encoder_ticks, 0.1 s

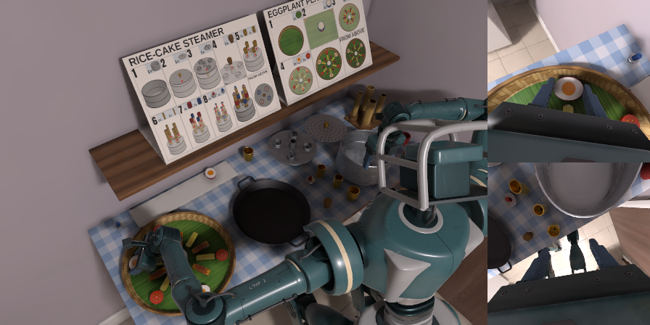R joints 117 47 -95 125 114 -92 -100, 335 -154 187, 0 0 -100, -4 -100 0, 76. L joints 74 101 -92 98 -128 59 79, 349 687 29, 25 55 -80, 91 -42 0, 53. Torso joints 263. Base. Camera -276 567 1090, 63 -24 -74, -36 -93 0
3382,2581,962,3469,3341,1005,908,76,2887,3195,1002,3159,596,2717,2943,53,263,0,0,2048

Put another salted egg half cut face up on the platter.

3382,2580,962,3468,3341,1005,908,76,2882,3189,996,3154,592,2709,2951,50,263,0,0,2048
